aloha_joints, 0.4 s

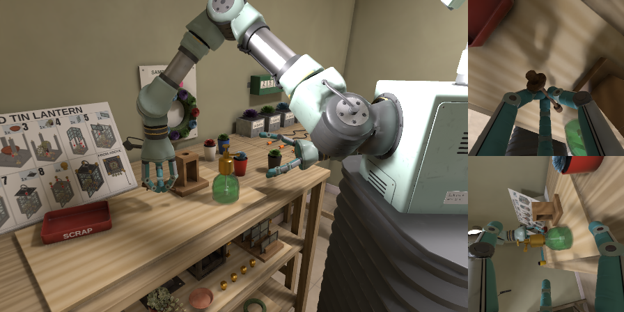R joints 59 1 -85 108 -153 31 48, 324 312 121, -1 98 -21, -50 -19 -85, 142, tips 0 -82 147, 71 41 146, -71 41 146. L joints 137 32 115 106 36 45 -103, 222 623 77, 0 0 -100, 96 27 0, 3, tips 0 11 146, 7 -5 144, -7 -6 144. Torso joints 349. Base. Camera -471 429 450, 93 -1 -37, 0 -100 2
[2.388, 0.559, 2.005, 1.847, 0.628, 0.777, -1.796, 0.02, 0.000, 0.011, 0.146, 0.007, -0.005, 0.144, -0.007, -0.006, 0.144, 1.030, 0.022, -1.490, 1.882, -2.662, 0.541, 0.830, 1.00, 0.000, -0.082, 0.147, 0.071, 0.041, 0.146, -0.071, 0.041, 0.146, 0.349, 0.000, 0.000, 0.000]

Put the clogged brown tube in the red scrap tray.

[2.391, 0.756, 1.838, 1.480, 0.443, 1.064, -1.753, 0.00, 0.000, 0.001, 0.140, 0.000, 0.002, 0.140, -0.001, 0.002, 0.140, 1.030, 0.021, -1.490, 1.881, -2.662, 0.541, 0.830, 1.00, 0.000, -0.082, 0.147, 0.071, 0.041, 0.146, -0.070, 0.041, 0.146, 0.349, 0.000, 0.000, 0.000]
